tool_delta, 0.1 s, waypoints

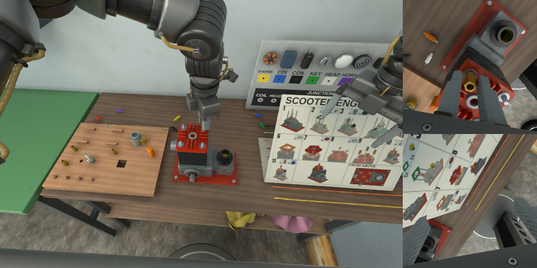R 358 342 287, 0 100 0, 62 0 -79, 110. L 8 420 366, 0 100 0, 32 0 -95, 21. Base. Camera 608, 0 79 61, 100 0 0

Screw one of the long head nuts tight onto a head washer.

R498499499500500500500 L500500500500500392500
